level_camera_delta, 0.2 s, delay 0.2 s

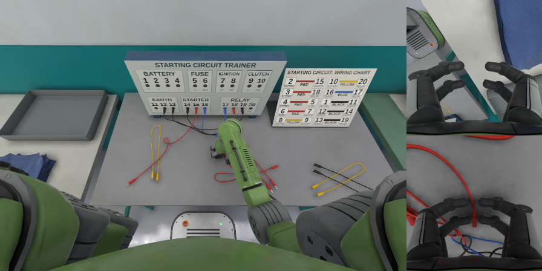R 99 770 336, 0 100 7, -100 0 -9, 14, tips 18 -16 129, 18 14 129, -18 14 128, -18 -14 128. L -641 616 154, 4 100 7, -89 1 45, 33, tips 19 25 131, 18 -24 131, -18 -24 131, -18 24 131. Base. Head 0 60. Camera 1592, 0 87 50, 100 0 0

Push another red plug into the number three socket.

R499508500500500500486t500508497i500486494m500487494r500513494 L500500500500500500499i500500500m500500500r500500500 B500500500
